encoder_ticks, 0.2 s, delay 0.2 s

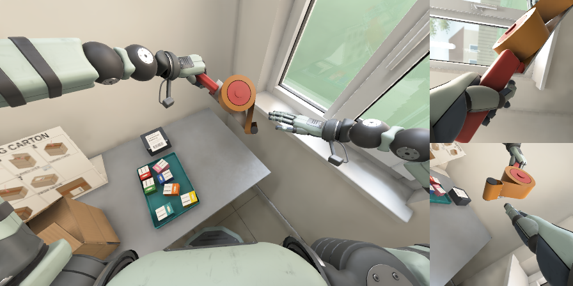R joints 97 96 99 127 40 -18 -89, 427 -269 282, 29 30 -91, 63 65 42, 25, tips 50 86 63, 22 118 83, 3 127 87, -14 120 84. L joints 147 24 39 100 -2 -6 -77, 580 10 412, 61 -18 -77, -20 91 -37, 0, tips 44 -50 90, 17 -30 91, 4 -21 67, -7 -18 64. Torso joints 724. Base. Head -4 54. Camera 127 -7 668, 59 -4 -81, -7 -100 0
3154,3144,3172,3494,2507,1838,1030,25,50,86,63,22,118,83,3,127,87,-14,120,84,3723,2321,2492,3187,2025,1976,1176,0,44,-50,90,17,-30,91,4,-21,67,-7,-18,64,724,0,0,2048,2003,2657

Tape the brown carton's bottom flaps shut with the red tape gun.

3159,3145,3178,3511,2512,1847,1041,25,48,87,62,22,120,82,3,129,86,-15,122,82,3731,2339,2489,3201,2021,1975,1177,0,43,-61,82,17,-29,91,4,-22,63,-7,-18,59,724,-18,21,2080,2003,2657
